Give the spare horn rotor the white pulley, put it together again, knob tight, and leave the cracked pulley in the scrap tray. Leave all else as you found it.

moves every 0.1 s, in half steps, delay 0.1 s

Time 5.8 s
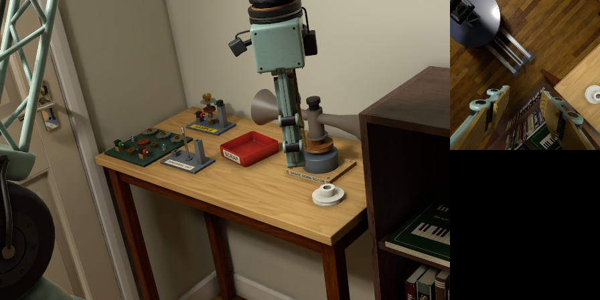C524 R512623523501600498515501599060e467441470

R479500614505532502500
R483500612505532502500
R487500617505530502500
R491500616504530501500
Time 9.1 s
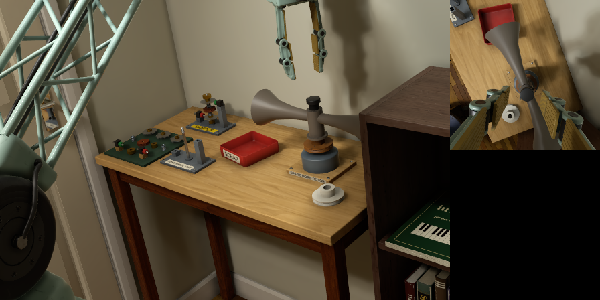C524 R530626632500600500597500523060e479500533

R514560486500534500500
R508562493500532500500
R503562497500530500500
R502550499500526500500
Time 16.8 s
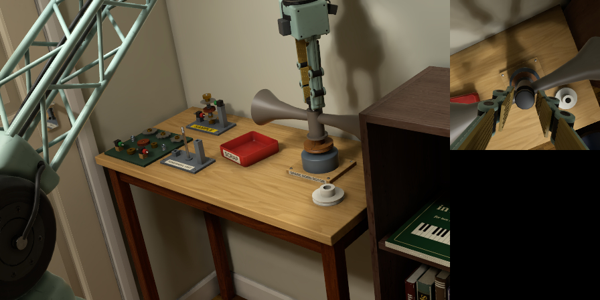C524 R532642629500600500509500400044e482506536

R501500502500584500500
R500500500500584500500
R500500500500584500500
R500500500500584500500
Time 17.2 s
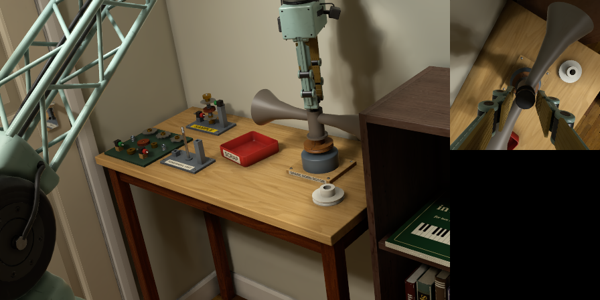C524 R532643630500600500450500414044e482506536

R500500500500584500500
R500502500501584502500
R500500500501586502500
R500500500500584500500
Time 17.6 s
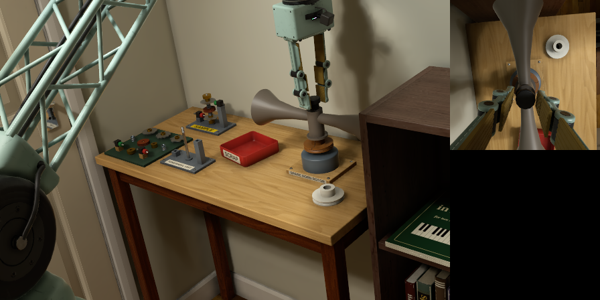C524 R532643630500600500409500459044e482506536

R500500500500584500500
R500500500500584500500
R502500499500584500500
R500500500500584500500
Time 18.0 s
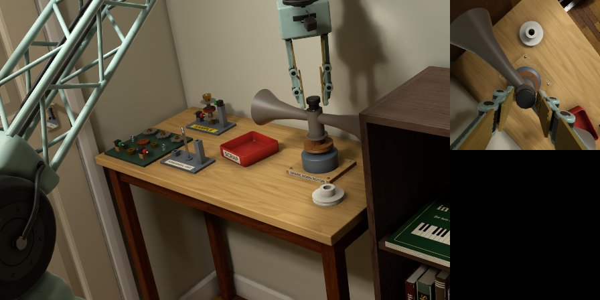C524 R532643630500600500401500512044e482506536

R500500500500584500500
R500500500500584500500
R498500501501584502500
R500500500501584502500
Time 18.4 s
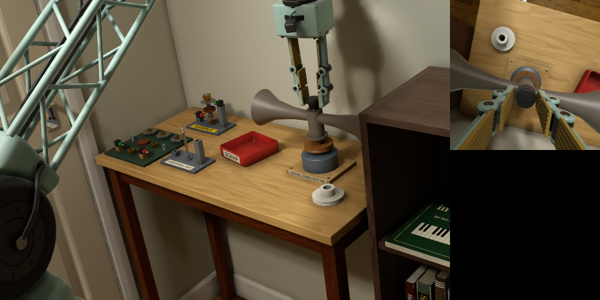C524 R532642630500600500431500572044e482506536

R500500500500584500500
R500500500500584500500
R500500500500584500500
R500500500500584500500
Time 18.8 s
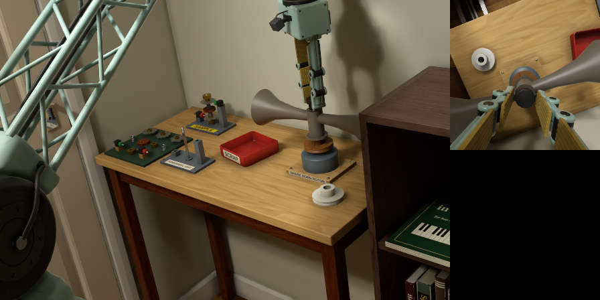C524 R532643630500600500485500599044e482506536

R500500500500584500500
R500500500500584500500
R500500500501578502500
R500500500501550502500
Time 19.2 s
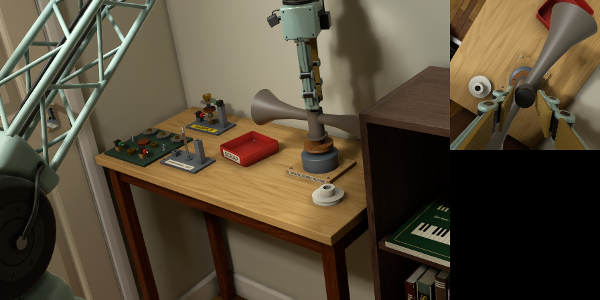C524 R532642630500600500545500589044e482506536

R500500500500520500500
hold
R500500500500498500486
hold
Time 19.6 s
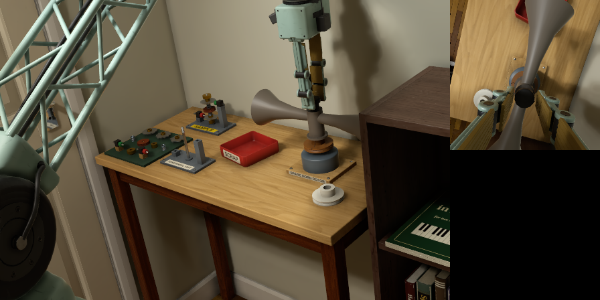C524 R532642630500600500558500581044e482506536

hold
hold
hold
hold
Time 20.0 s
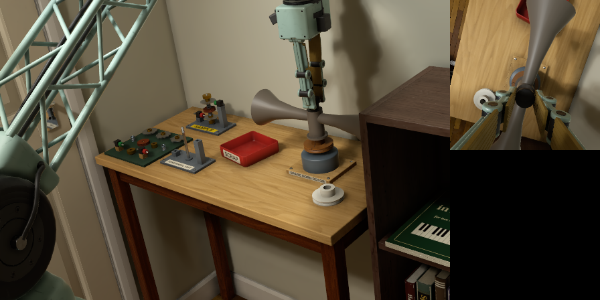C524 R532643629500600500558500582034e482506536

R501498502500494500494
R501498502500466500500
R501498502500434500500
R501498502500418500500
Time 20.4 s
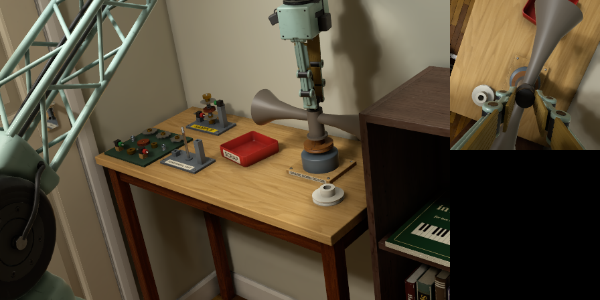C524 R532643629500600500537500593034e482506536

R501498502500416500500
R500498500500416500500
R500498500500414500500
R500498500500416500500
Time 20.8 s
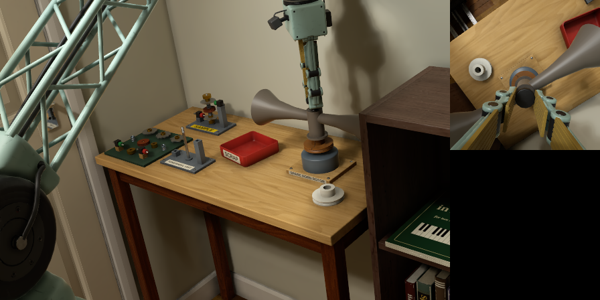C524 R532643630500600500484500599034e482506536

R500498500500416500500
R500498500502416499500
R499498498500416500500
R499498498500416500500
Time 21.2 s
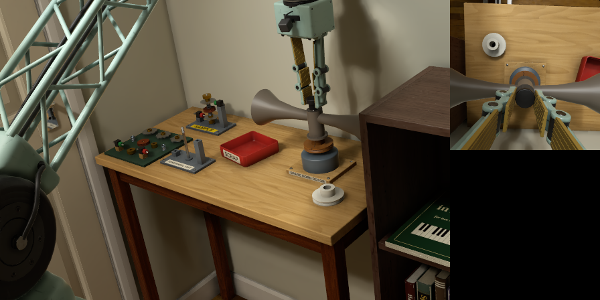C524 R532643630500600500425500566034e482506536

R499498498500414500500
R501498497500416500500
R501498497500416500500
R501498497500416500500
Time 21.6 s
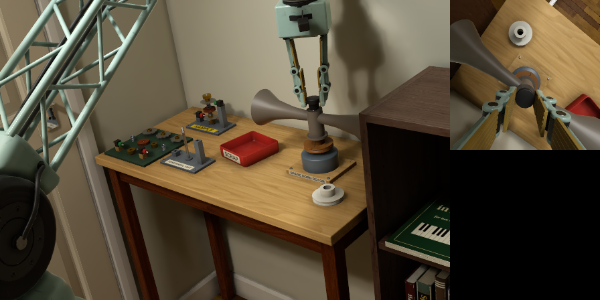C524 R532643630500600500401500510034e482506536

R501498497500414500500
R501498497500416500500
R503498497500416500500
R503498497500416500500
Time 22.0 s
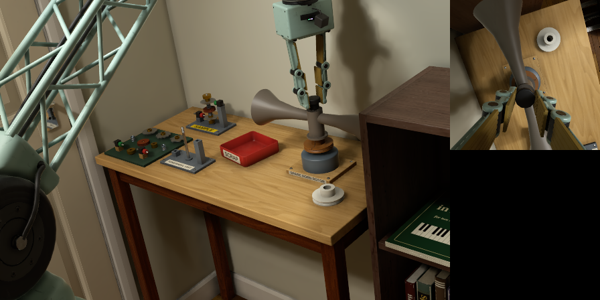C524 R532643630500600500409500458034e482506536

R504498499502416499500
R504498499500416500500
R504498499499416498500
R504498499501416497500
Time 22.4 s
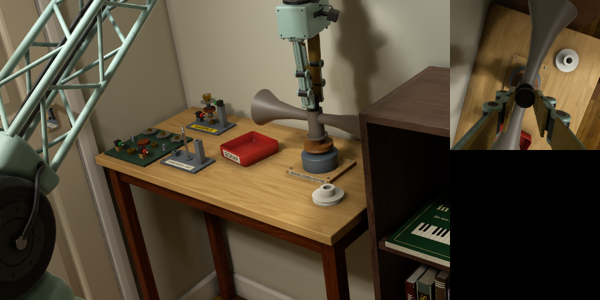C524 R531642630499600500457500410034e482506536

R504498499501416497500
R506498500502414499500
R504498501502416499500
R504498501501416497500
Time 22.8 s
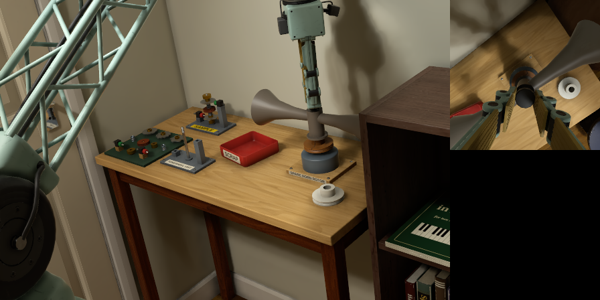C524 R531642630499600500518500402034e482507536

R504498501501416497500
R504498501502416499500
R505498502502428499500
R505498502502460499500
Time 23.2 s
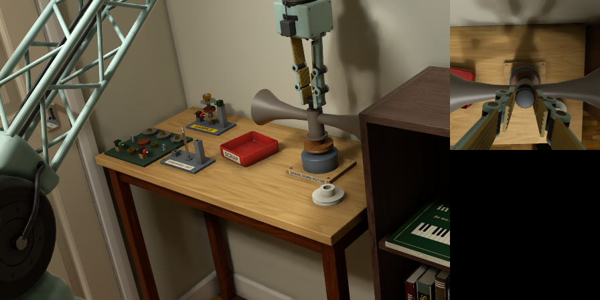C524 R531642629500600499569500428034e482506536

R505498502502488499500
hold
hold
R500500500500500500500
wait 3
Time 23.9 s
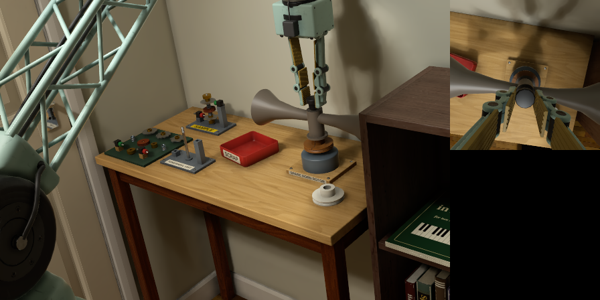C524 R531642629500600499573500432034e482506536

R500500500500500500500
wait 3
R500500500500500500510
R500500500500500500509
hold
hold
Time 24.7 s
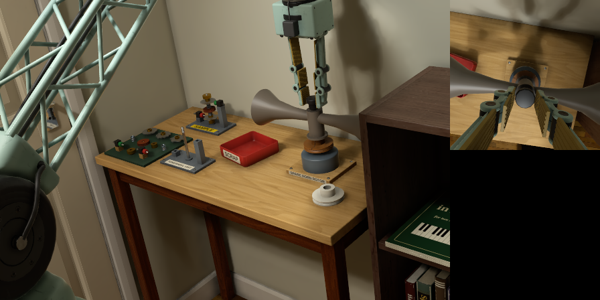C524 R531642629500600499573500432043e482506536

R500500500500504500500
R500500500502530499500
R503500501502558499500
R504498501500574500500
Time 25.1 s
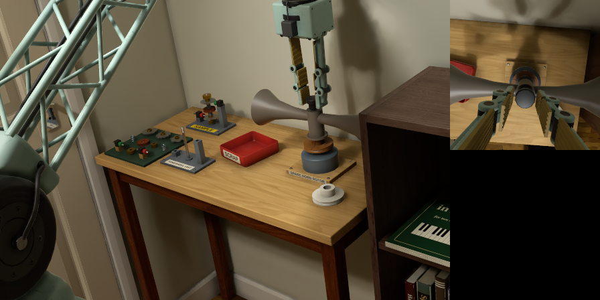C524 R531642629500600500558500418043e482506536

R503498503500578500500
R501500502500582500500
R500500500500584500500
R500500500500584500500
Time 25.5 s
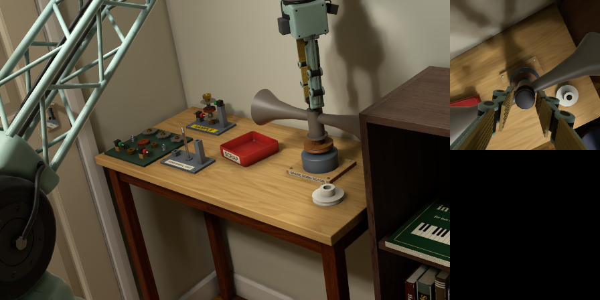C524 R532642630500600500510500401043e482506536

R500500500500584500500
R500500500500584500500
R500500500500584500500
R500500500500584500500
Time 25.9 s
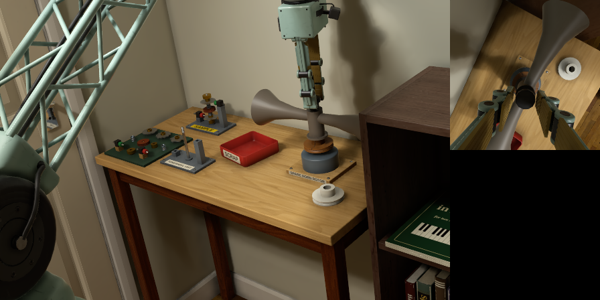C524 R532642630500600500451500413043e482506536

R500500500500584500500
R500500500500584500500
R500500500500584500500
R500500500500584500500
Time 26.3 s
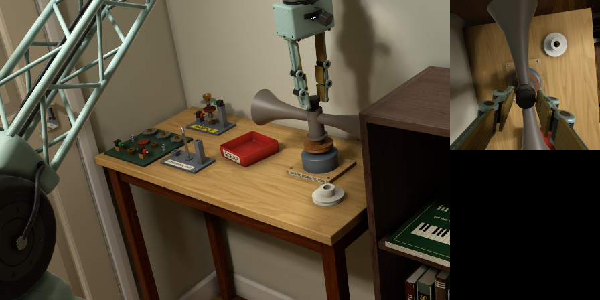C524 R532642630500600500407500464043e482506536

R500500500501584502500
R500500500501584502500
R500500500500584500500
R500500500500584500500
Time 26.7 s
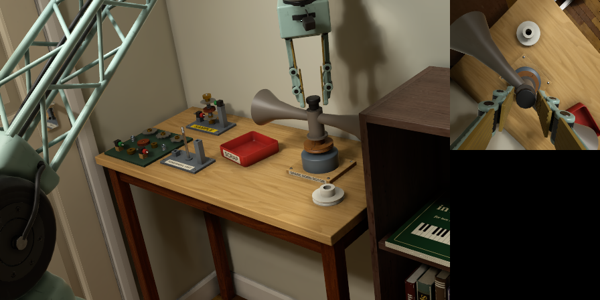C524 R532642630500600500403500525043e482506536

R500500500500584500500
R500500500500584500500
R500500500500584500500
R500500500500584500500
